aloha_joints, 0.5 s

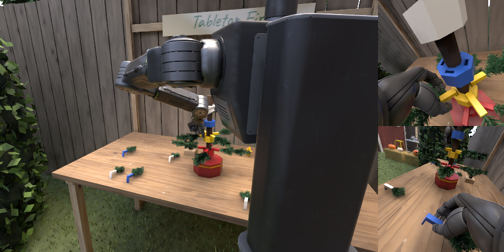R joints 49 59 -88 75 134 -51 -64, 410 -277 90, -40 25 -88, 55 83 -2, 7, tips 13 27 104, 21 46 105, 5 47 105, -8 34 52, -17 34 47. L joints 82 32 -112 109 29 -65 121, 527 62 212, 10 -26 -96, -96 -28 -3, 31, tips 13 -17 105, 19 -60 106, 5 -61 105, -9 -34 50, -19 -34 44. Torso joints 781. Base. Camera -407 276 541, 94 -16 -29, -16 -99 0
[1.439, 0.566, -1.957, 1.901, 0.509, -1.138, 2.113, 0.38, 0.013, -0.017, 0.105, 0.019, -0.060, 0.106, 0.005, -0.061, 0.105, -0.009, -0.034, 0.050, -0.019, -0.034, 0.044, 0.862, 1.030, -1.534, 1.308, 2.336, -0.892, -1.111, 0.09, 0.013, 0.027, 0.104, 0.021, 0.046, 0.105, 0.005, 0.047, 0.105, -0.008, 0.034, 0.052, -0.017, 0.034, 0.047, 0.781, 0.000, 0.000, 0.000]

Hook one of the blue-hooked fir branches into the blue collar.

[1.617, 0.933, -2.013, 2.177, 0.596, -0.939, 1.834, 0.56, 0.013, -0.011, 0.105, 0.019, -0.067, 0.105, 0.005, -0.068, 0.105, -0.009, -0.034, 0.053, -0.018, -0.033, 0.050, 1.013, 1.260, -1.528, 1.625, 2.184, -0.725, -0.688, 0.00, 0.014, 0.041, 0.099, 0.019, 0.039, 0.102, 0.005, 0.040, 0.102, -0.008, 0.033, 0.049, -0.018, 0.034, 0.044, 0.780, 0.000, 0.000, 0.000]
